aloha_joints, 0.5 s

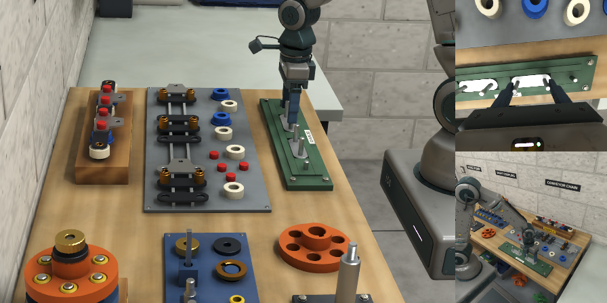R joints 46 19 4 126 -2 35 -40, 350 -266 41, 1 -1 -100, 0 -100 1, 72. Torso joints 516. Base. Camera 643 1260 698, -9 -89 -44, -100 8 5
[0.805, 0.324, 0.073, 2.197, -0.042, 0.610, -0.702, 0.66, 0.516, 0.000, 0.000, 0.000]

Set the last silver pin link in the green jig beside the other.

[0.804, 0.326, 0.073, 2.198, -0.044, 0.607, -0.700, 0.79, 0.516, 0.000, 0.000, 0.000]
